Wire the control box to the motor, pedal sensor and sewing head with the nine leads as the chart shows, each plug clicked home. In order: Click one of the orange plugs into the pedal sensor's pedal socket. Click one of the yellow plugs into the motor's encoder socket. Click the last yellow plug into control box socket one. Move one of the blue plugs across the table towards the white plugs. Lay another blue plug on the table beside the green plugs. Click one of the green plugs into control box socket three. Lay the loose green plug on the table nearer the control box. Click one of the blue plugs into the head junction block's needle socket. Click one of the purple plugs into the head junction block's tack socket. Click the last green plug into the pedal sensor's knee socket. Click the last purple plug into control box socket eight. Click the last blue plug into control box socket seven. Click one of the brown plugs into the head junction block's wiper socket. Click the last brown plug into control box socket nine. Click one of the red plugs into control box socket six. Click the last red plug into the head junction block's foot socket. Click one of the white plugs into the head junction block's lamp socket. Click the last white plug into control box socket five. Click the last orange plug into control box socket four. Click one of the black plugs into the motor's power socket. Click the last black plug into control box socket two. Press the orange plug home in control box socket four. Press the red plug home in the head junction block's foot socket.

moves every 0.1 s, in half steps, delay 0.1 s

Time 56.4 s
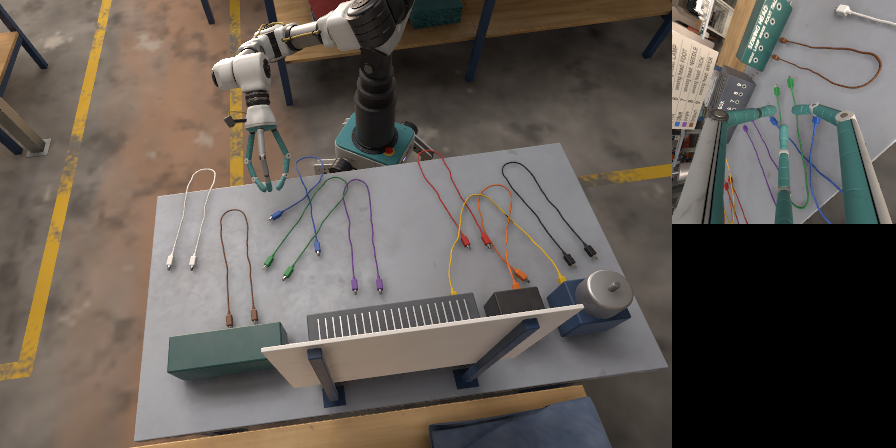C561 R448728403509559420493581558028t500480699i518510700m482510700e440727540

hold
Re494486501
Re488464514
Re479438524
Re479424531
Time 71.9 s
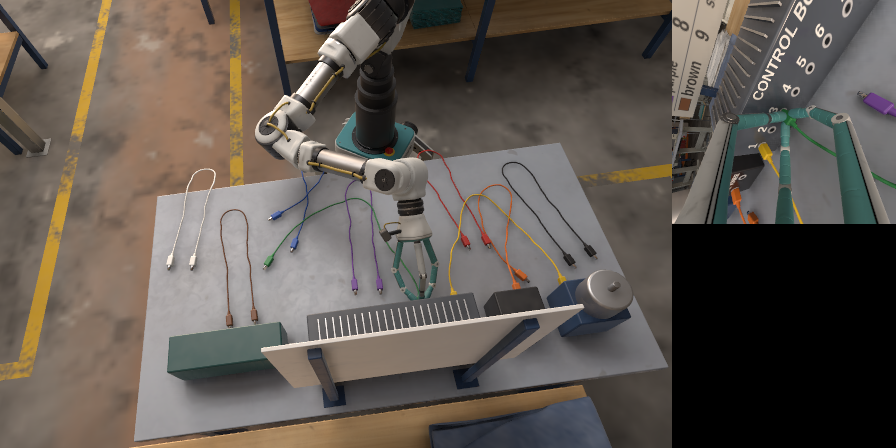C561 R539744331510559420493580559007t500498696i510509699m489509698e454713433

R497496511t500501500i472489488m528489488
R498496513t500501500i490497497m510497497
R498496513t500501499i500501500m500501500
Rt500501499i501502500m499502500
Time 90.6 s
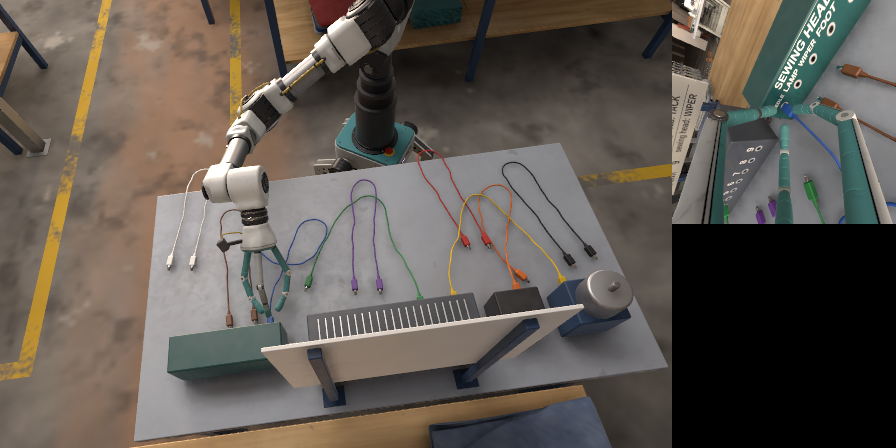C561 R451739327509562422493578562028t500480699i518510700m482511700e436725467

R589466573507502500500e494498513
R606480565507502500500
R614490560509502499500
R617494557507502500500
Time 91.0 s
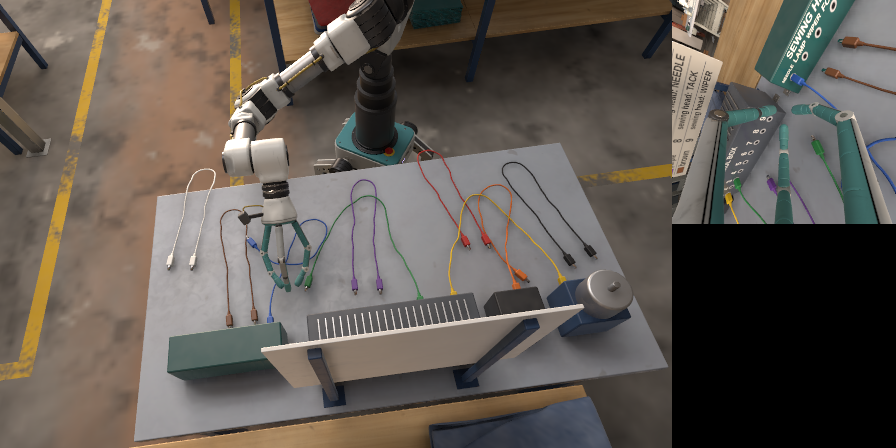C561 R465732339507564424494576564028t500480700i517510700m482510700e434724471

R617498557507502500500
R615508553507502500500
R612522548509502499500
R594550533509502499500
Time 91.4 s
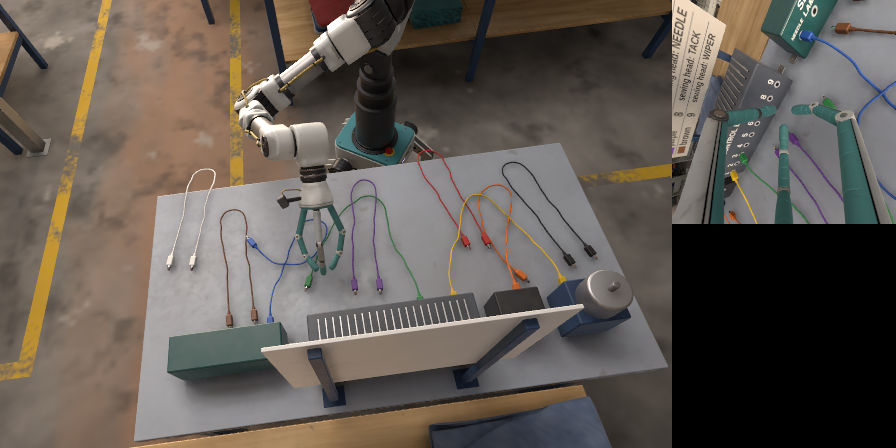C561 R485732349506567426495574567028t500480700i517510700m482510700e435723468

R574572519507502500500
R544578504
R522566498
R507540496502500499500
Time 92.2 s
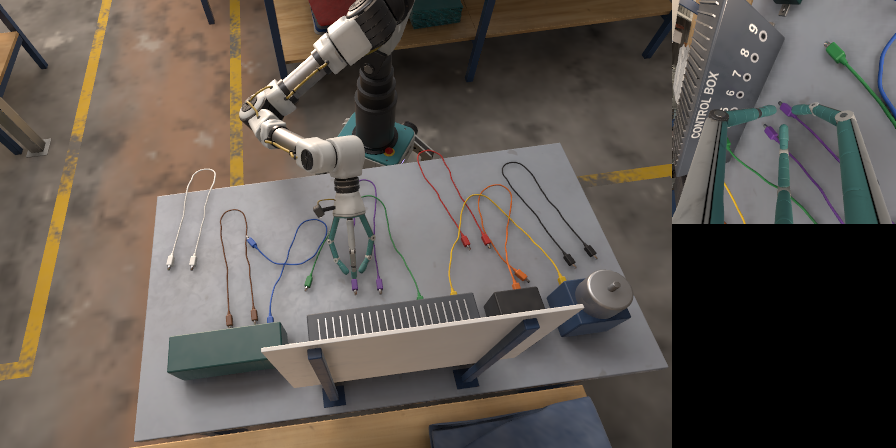C561 R500749352504571430496571571028t500480700i517510700m482510700e438726465

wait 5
R498510489
R497522476500498500500t500503500i497498500m503499500e502498492
R499534470t500505500i495497500m505498500
R500536477t500505500i495497500
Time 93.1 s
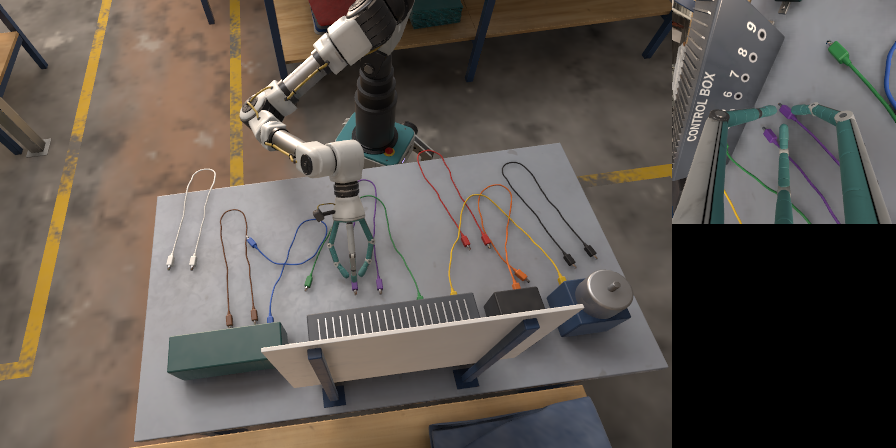C561 R500751349505571430495571571025t500481700i516509700m483510700e438726464

R500526488t500505500i495497500m504497500
Rt500505500i495497500m504497500
Rt500505500i499500500m501500500
Rt500501500i498500500m502501500
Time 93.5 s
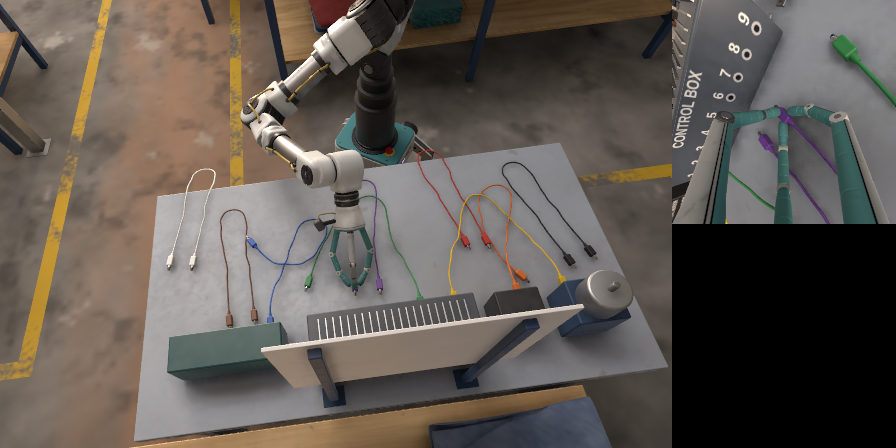C561 R500756347505571430495571571014t500487700i512505700m487506700e439727463

Rt500507497i489495496m511496496
Rt500514494i479490491m520490492
Rt500519492i474486487m526487488
R499494503i474487488
R494478501t500515494i474488488
R487454501t500514495m526489489
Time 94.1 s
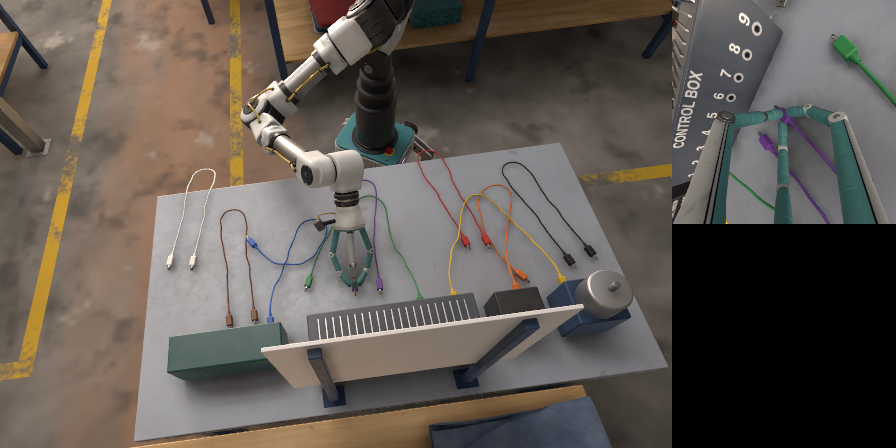C561 R500756347505571429495571571008t500492697i510504699m488504699e439727464

R477420500497500499500t500512496i473489488m526488488
R467398499
R448388494496498500500
R428394489496498500500m527489488
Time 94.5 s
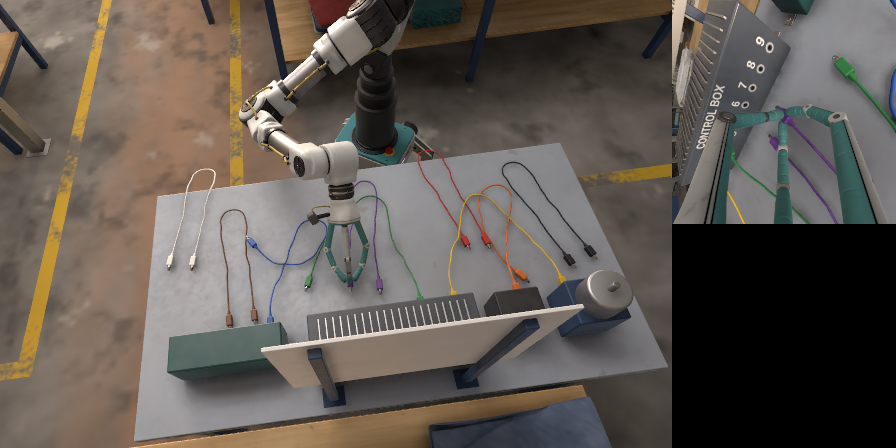C561 R497745346505570429495571570007t500493697i510504699m488505699e438724463

R404414487496498500500
R386438484495500499500e483490526
R373462482493500500500t500511496i472490487
R368476480493498500500m528490487
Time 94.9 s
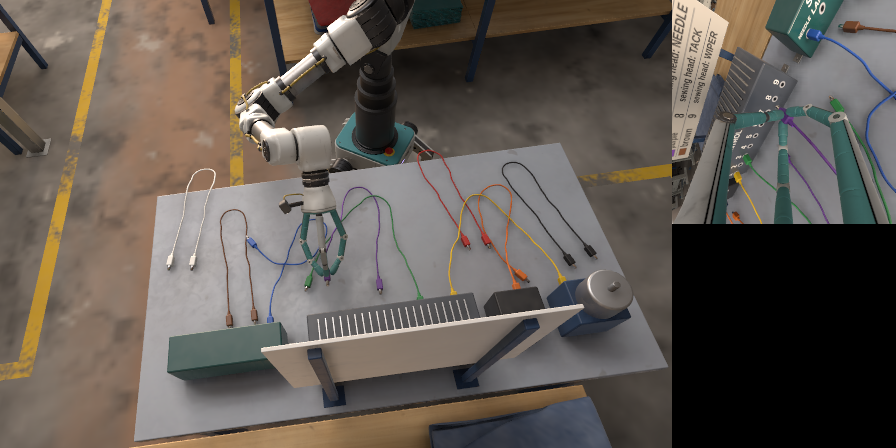C561 R482730344506569428494573569007t500494697i510504699m488505699e436721464

R365486480493498500500
R365488480493498500500i473490488m528491488
R365492480493500500500
R368494480493500500500
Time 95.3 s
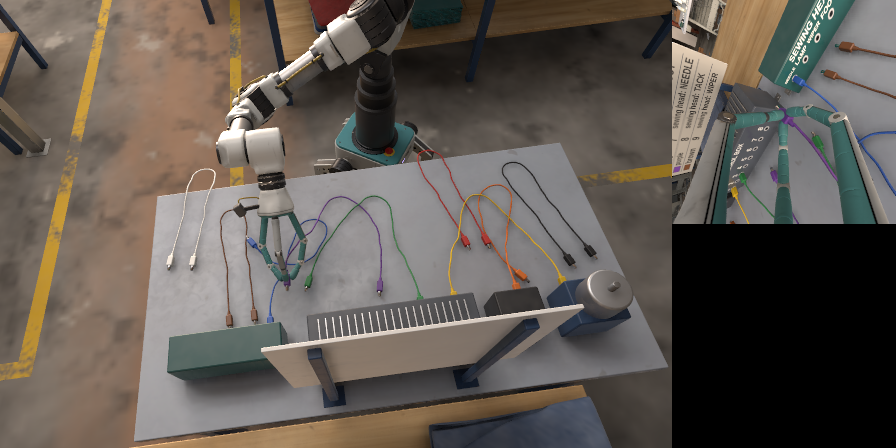C561 R459726340508566425494575566007t500494697i510505699m488505699e433722470

R368500480493500500500t500510497i472491488
R368504480493500500500
R367508479491498501500
R368512478
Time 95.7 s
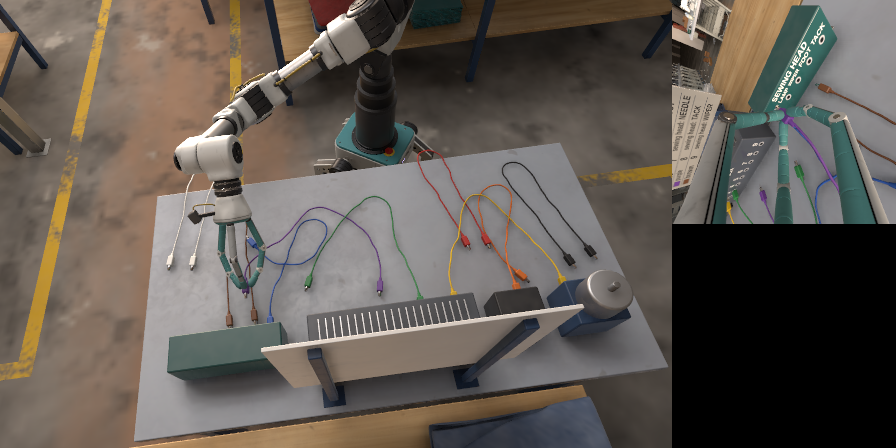C561 R436726335509563423494577563007t500494697i510505699m488506699e433721471

R372520476494500501500t500509497i471492488m528492488e511492463
R379532472494500501500e517492453
R399554462494500501500
R423574455494500501500
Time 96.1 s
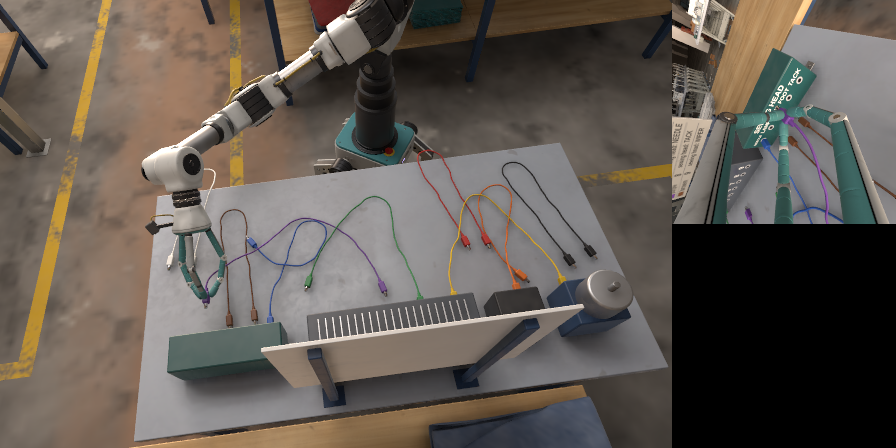C561 R413730331510561421493579560007t500494697i510505699m488506699e434720467

R457576458
R481566467
R498538480t500507498i471492487m529492488
hold
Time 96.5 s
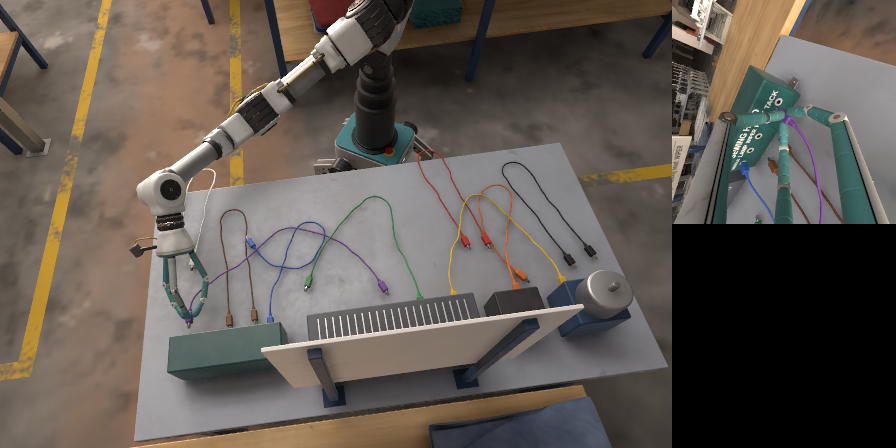C561 R403742323511559420493581558007t500494697i510506700m488506699e438720459

hold
hold
Rt500507498i470492487
hold
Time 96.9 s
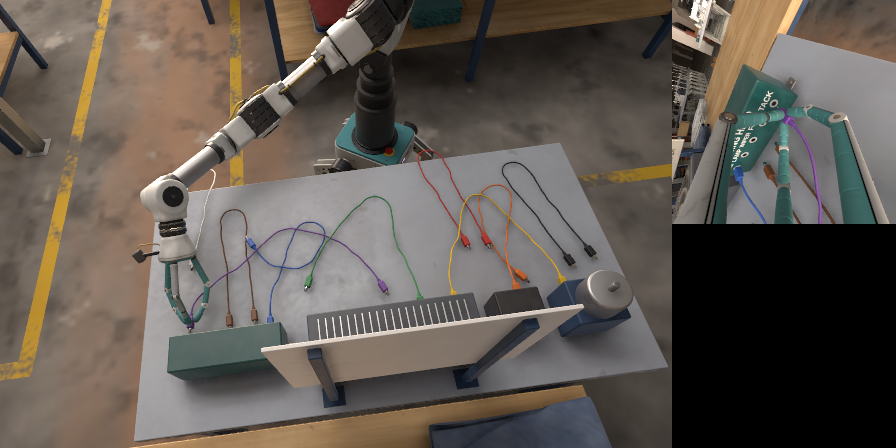C561 R403745322510559420493581558008t500494697i510506699m488506699e438721458

Rt500506498
hold
R504496502m530492487
hold
hold
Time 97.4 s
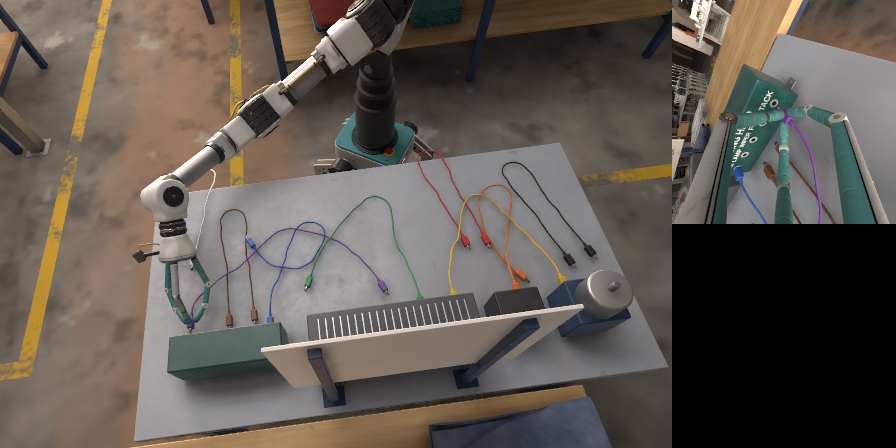C561 R403745322510559420493581558008t500494698i510506699m488506699e438721458

Rt500505498
Ri469493486
hold
R501496497503500501500t500505499m530493487
R502494487507498500500
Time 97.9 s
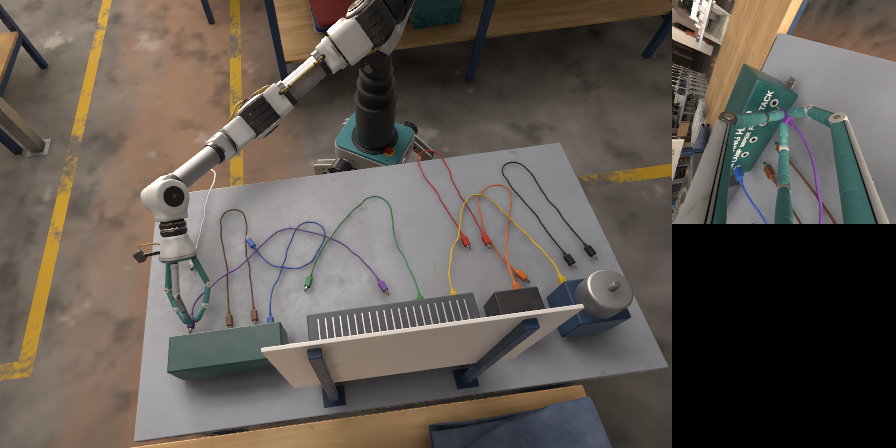C561 R403745322510559420493581558008t500494698i510506699m488506699e438721458

R503494482507498500500
R505496481
R504496484503500501500
R504496486
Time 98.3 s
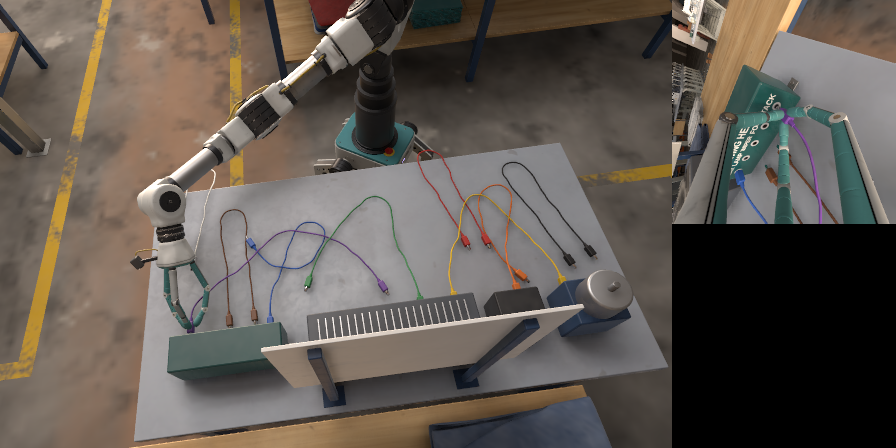C561 R403745319511561422492579561008t500494698i510506699m488506699e439716454

R504496491
hold
hold
R503496498
hold
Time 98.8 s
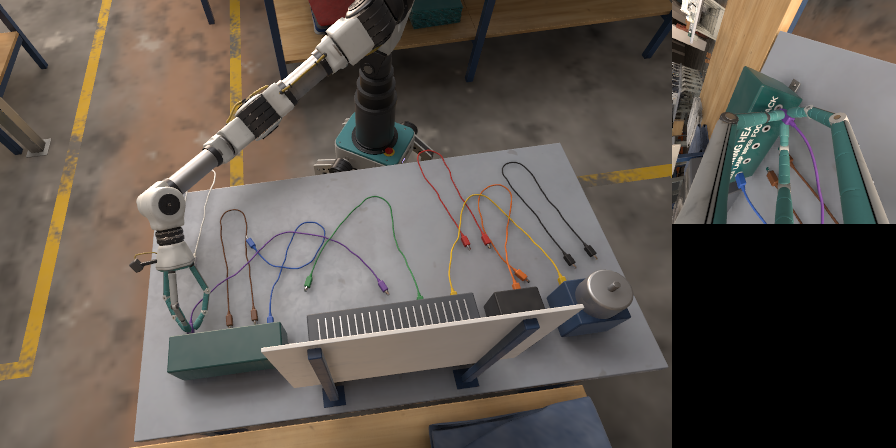C561 R403745317511562422492578562008t500495698i510506699m488507699e440715451

hold
R506496490t500510496i458485478m542485478
R505494481t500512495i456484476m544483476
R505494476i456484475m544484476
R502494480t500510496i458486478m541486479
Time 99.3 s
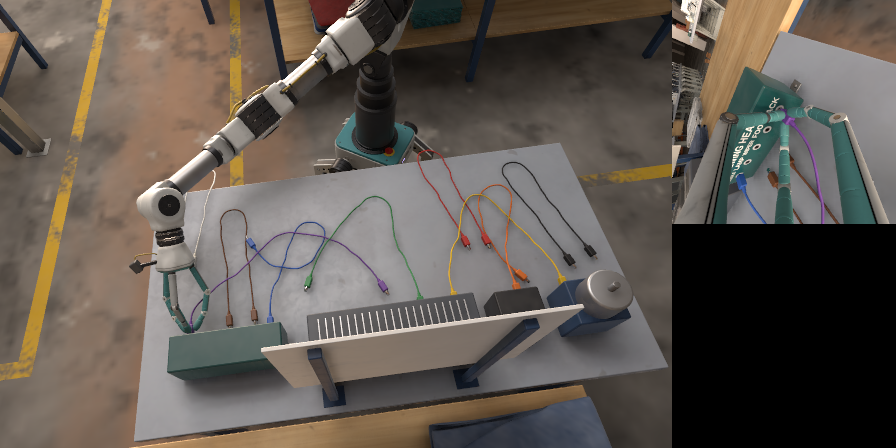C561 R403745316511562422492578562007t500496697i510507699m489507699e440714450

R506492483t500509497
R509492483
R511494487t500507498
R511498487t500506498
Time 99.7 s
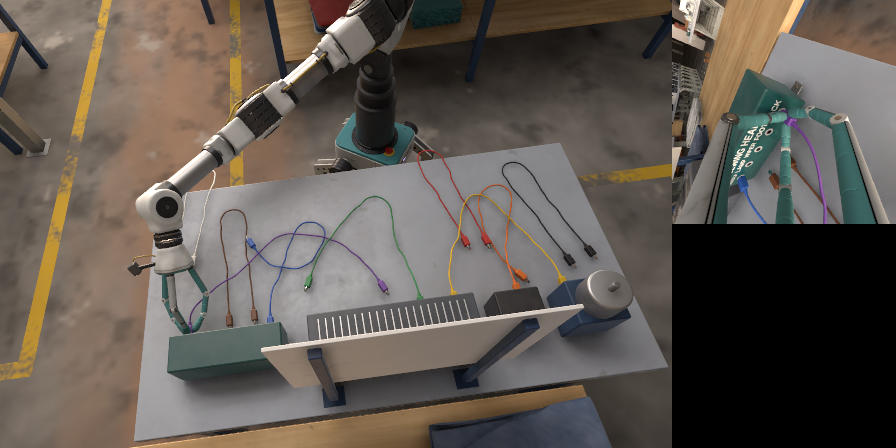C561 R403744315511563423492578562007t500499696i510509699m489510699e441711448

Ri458484477
R505500488
Rt500506498
Ri458485477
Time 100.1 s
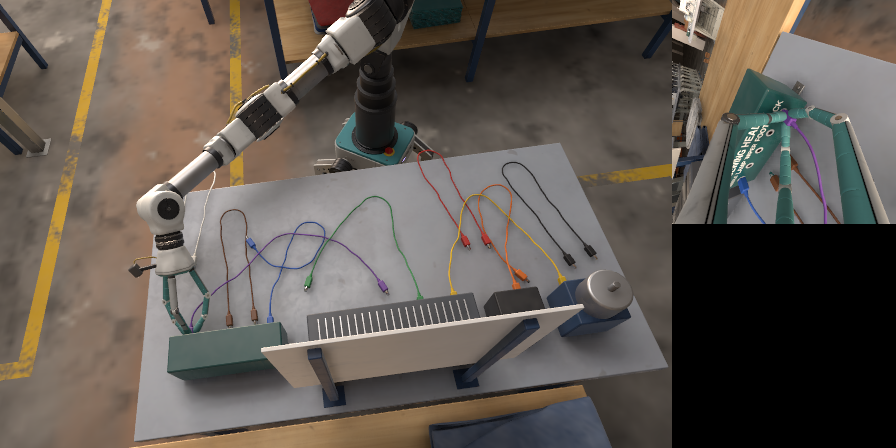C561 R404744314510563423492578562007t500498696i510509699m489510699e441712448

Rt500505498m542484478
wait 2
R504498502t500504499i461487480m540486481
R502498511t500503499i472489487m529489487
R501498513t500501500i489497497m510497497
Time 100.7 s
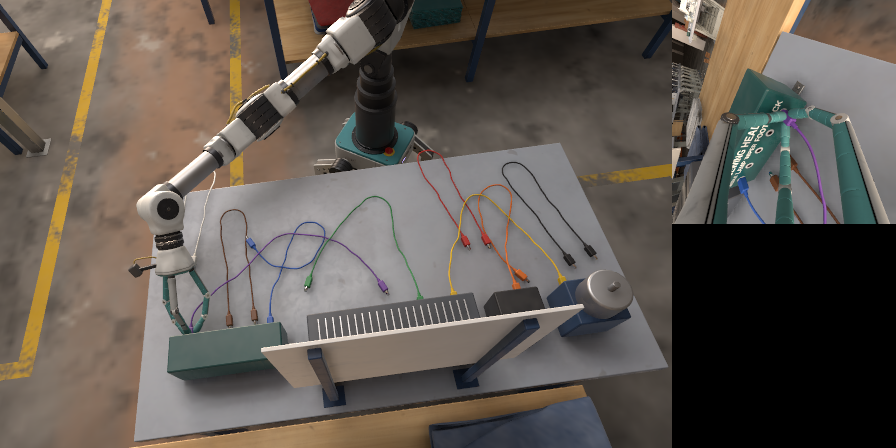C561 R404744314511562423492578562007t500497697i510508699m488509699e441712448

R500496512t500501499i500501500m500501500
R500496512t500500499i500502500m499502500
R500496512t500500499i501502499m499502500
Rt500499500i501502500m499502500
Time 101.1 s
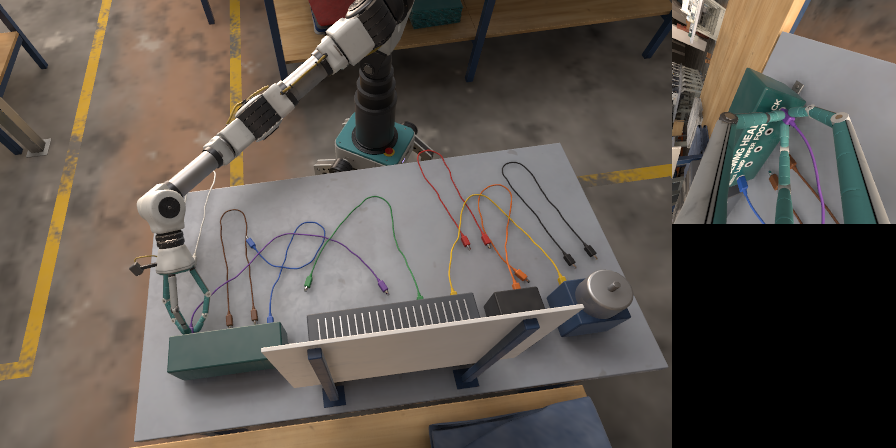C561 R404744315511562422492579561011t500495697i512508700m486509699e440713450

Rt500492501i504504500m496504500
R501490506t500486502i506503500m494504500
R502482508i504501500m494502500e507498489
R502468520i502499500m498499500
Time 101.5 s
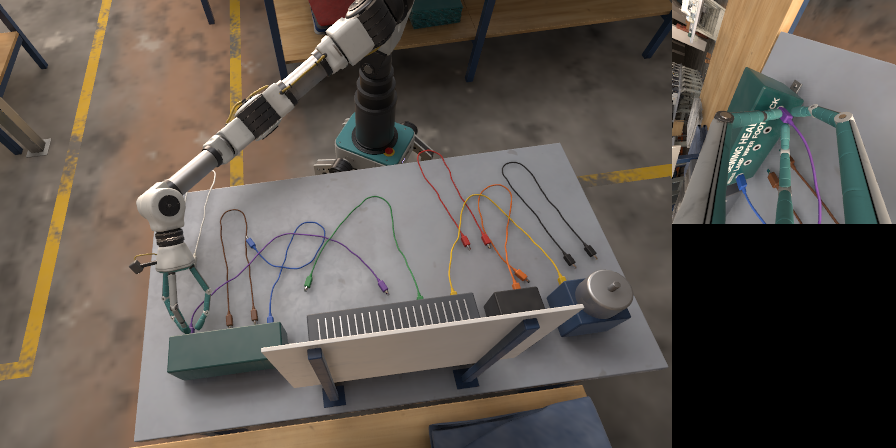C561 R403744316510562422492578561023t500487698i515512699m482513699e440714451

R506454534t500498501m502497500
R520438553500504500500
R542432568502508499500
R573440573504512500500
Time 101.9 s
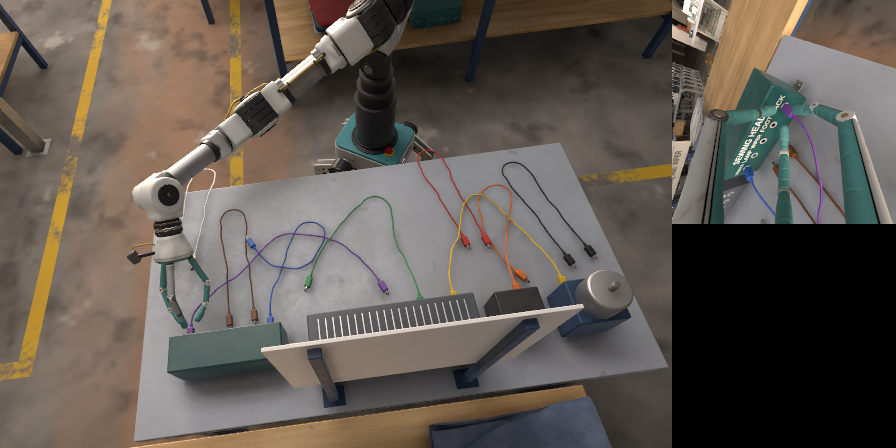C561 R404738321510562422492578562028t500480699i517511699m482511699e437715456

R598458572504516500500e478526573
R615478565506516499500e489530560
R621490559505518497500
R626496556505518497500
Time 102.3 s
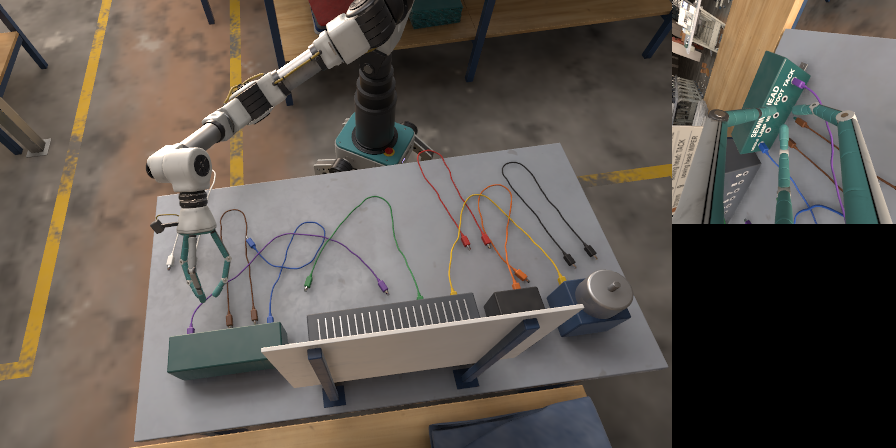C561 R418730333502564423498577564028t500480699i517511699m482510699e432719470

R625498554506518499500
R625498554506518499500
R625498554506518499500
R625496554506518499500
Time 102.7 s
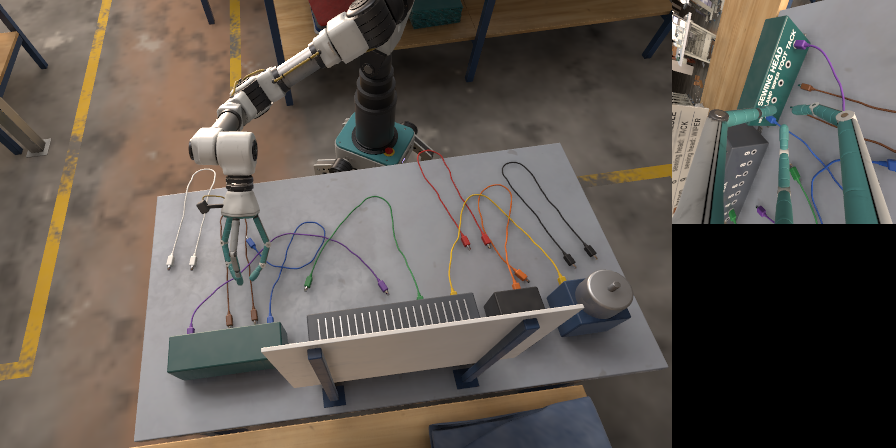C561 R439730342494566425506575566028t500480699i517511699m482510699e431722477

R624500552508518498500
R620512550508518498500
R614530544506518499500
R592560530506516499500
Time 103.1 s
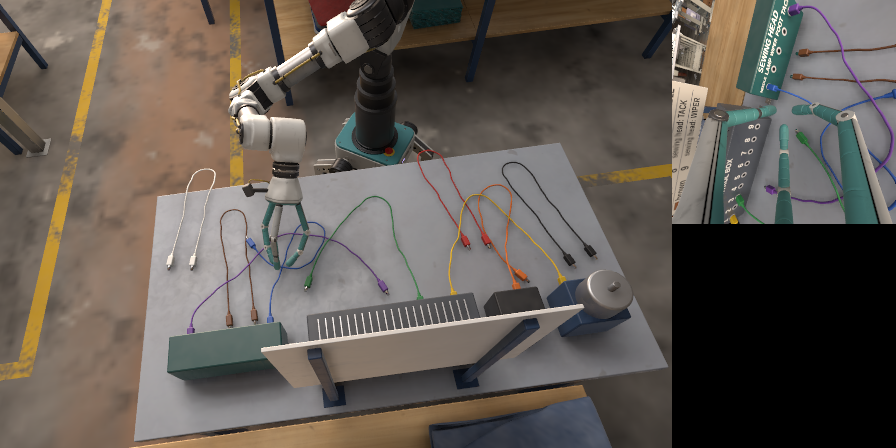C561 R460731352486568428514573567028t500480699i517511699m482510699e431721475

R566582514504514500500
R536586502504510500500
R514572496
R503542498
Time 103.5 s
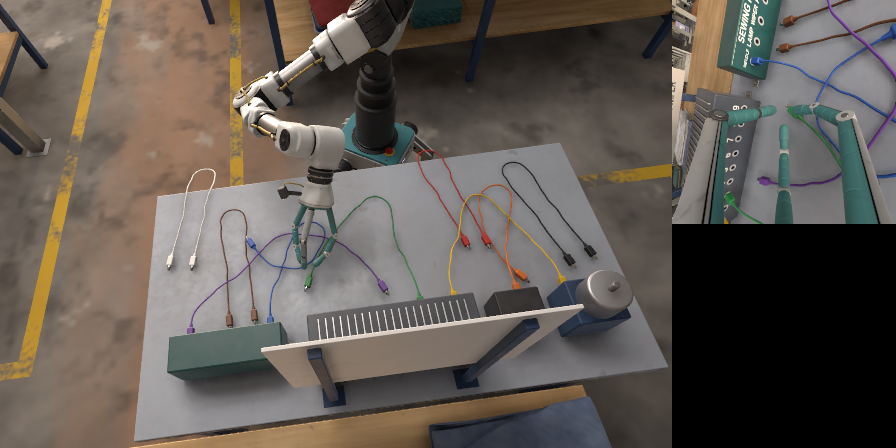C561 R472743355480570432520571567028t500480699i517511699m482510699e434723471

hold
hold
R499498503
hold
hold
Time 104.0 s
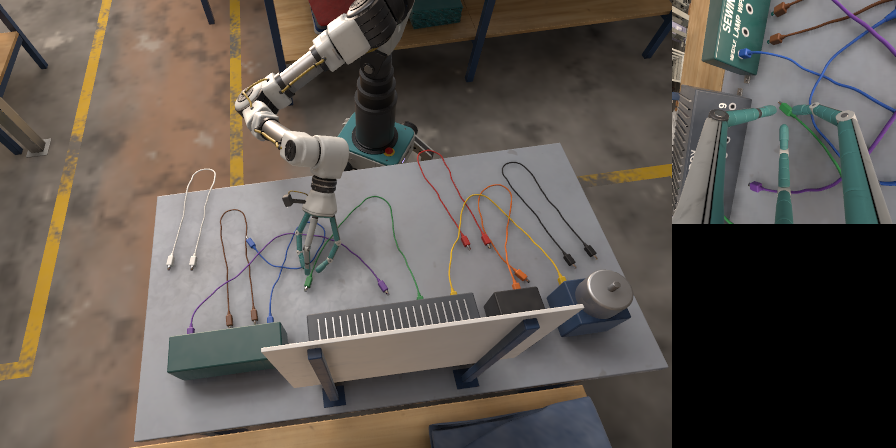C561 R473749355479571432521571568028t500480699i517511699m482510699e434725471

hold
R498498501
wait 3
R496508489500498500500
R493522476t500503500i498498500m502499500
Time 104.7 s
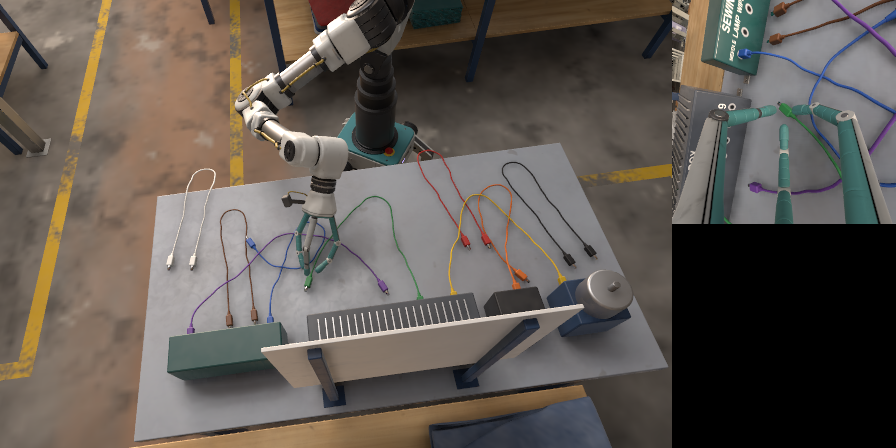C561 R473749354479571432521571568028t500480699i517511699m482510699e434725471

R491534473500498500500t500505500i496497500m504498500
R494536478t500505500m504498500
R496524489t500505500i496498500m504498500
Rt500505500i496498500m504498500
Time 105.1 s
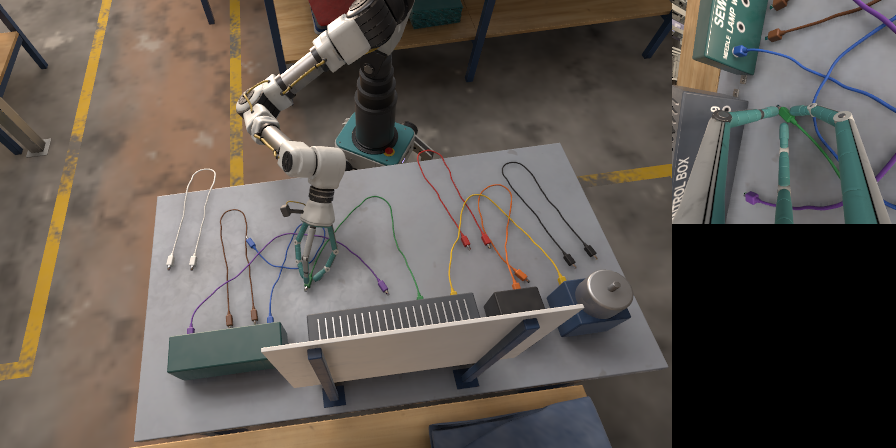C561 R471754350480571432520571568020t500485699i514508699m485509699e435726471

Rt500505500i496498500m504498500
Rt500501500i499501500m501501500
Rt500507497i490496496m509496496
Rt500514494i482491492m518491492
Rt500519492i476487489m524487489
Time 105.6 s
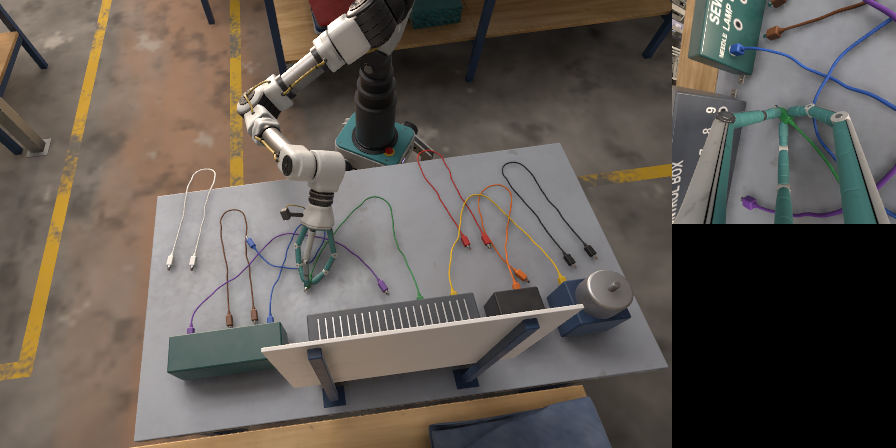C561 R471756349480571432520571568012t500489699i512506699m488506699e436726471

R502494503t500517493m523488490
R506478503m523489490
R512454505t500514495i477489490
R523420503500498500500t500512496i476489490m524489490
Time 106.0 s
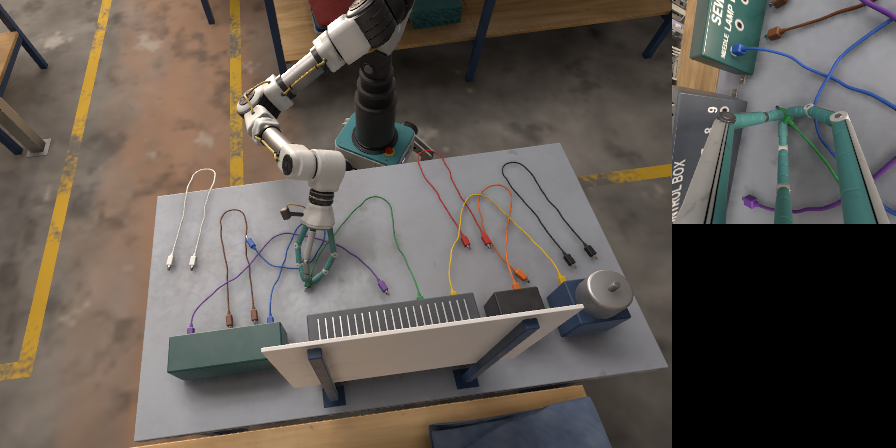C561 R472754349480571432520571568008t500493697i511505698m489505698e436726470

R533396504500496500500
R549384504497494499500
R568388504496490500500i475490489m525490489
R589408506494488501500
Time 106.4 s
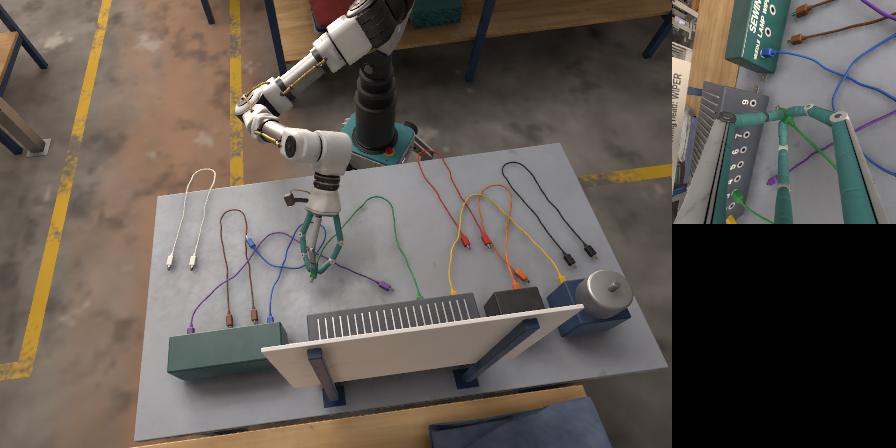C561 R478737350482570431518571568008t500493697i511505699m489505698e436722464

R608430506494486501500e524464430
R622456507496486500500e527468431
R630474507496486500500e533468430
R633484505496486500500e536464428
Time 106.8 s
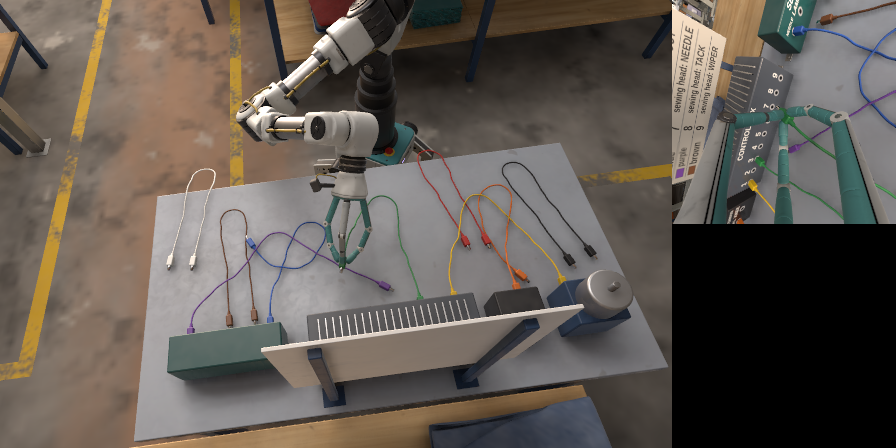C561 R497726350488568428512573567008t500494697i511505699m489505698e440716452

R633488505495486499500t500510497i474490489m526491489
R634490507495486499500
R634492507495486499500
R632494508494486501500i473491488
